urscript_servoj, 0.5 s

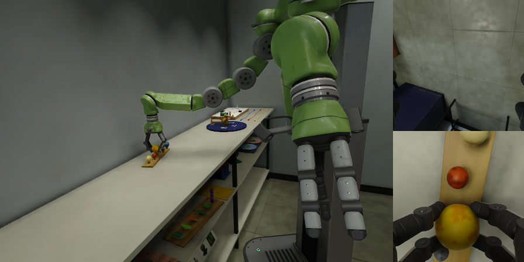R joints 6 39 12 47 139 120 139, 644 -251 50, 0 0 -100, 99 -10 0, 23, tips 19 -20 145, 18 19 145, -18 17 144, -18 -19 145. L joints 60 -4 65 70 121 130 124, 293 675 246, 4 49 -87, -54 -72 -43, 126, tips 18 74 147, 18 -74 147, -18 -74 147, -18 74 147. Torso joints 704. Base. Camera 470 925 437, -3 -97 -25, -100 5 -7
servoj([0.0964, 0.6791, 0.2016, 0.8151, 2.4291, 2.0963, 2.4310]) # right
rq_move(208) # right
set_thumb([0.019, -0.020, 0.145]) # right
set_index([0.018, 0.019, 0.145]) # right
set_middle([-0.018, 0.017, 0.144]) # right
set_ring([-0.018, -0.019, 0.145]) # right
servoj([1.0553, -0.0784, 1.1425, 1.2220, 2.1099, 2.2632, 2.1591]) # left
rq_move(0) # left
set_thumb([0.018, 0.074, 0.147]) # left
set_index([0.018, -0.074, 0.147]) # left
set_middle([-0.018, -0.074, 0.147]) # left
set_ring([-0.018, 0.074, 0.147]) # left
set_torso([0.704])
set_base([0.000, 0.000, 0.0000])

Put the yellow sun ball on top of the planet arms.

servoj([0.1817, 0.4663, 0.5151, 0.9309, 2.1869, 2.4616, 1.9183]) # right
rq_move(238) # right
set_thumb([0.018, -0.009, 0.141]) # right
set_index([0.018, 0.001, 0.138]) # right
set_middle([-0.018, 0.003, 0.140]) # right
set_ring([-0.018, -0.002, 0.139]) # right
servoj([1.0556, -0.0794, 1.1431, 1.2230, 2.1100, 2.2634, 2.1588]) # left
set_base([0.000, 0.000, -0.0002])
